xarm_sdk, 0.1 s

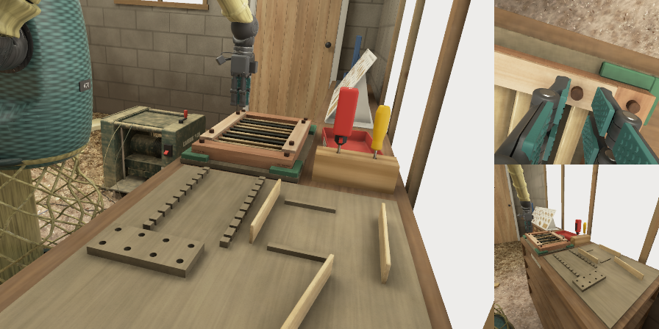R 618 218 106, 0 0 -100, 21 98 0, 24. Base. Camera 693 -976 344, -3 93 -36, 100 6 7
arm.set_servo_cartesian([617.9, 217.8, 105.9, 179.9, -0.2, 167.7])
arm.set_gripper_position(185)
base.move(0.0, 0.0, 0.0)

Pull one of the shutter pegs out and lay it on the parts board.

arm.set_servo_cartesian([614.5, 216.8, 83.8, 179.8, 0.0, 167.8])
base.move(-0.2, 0.0, 0.0)
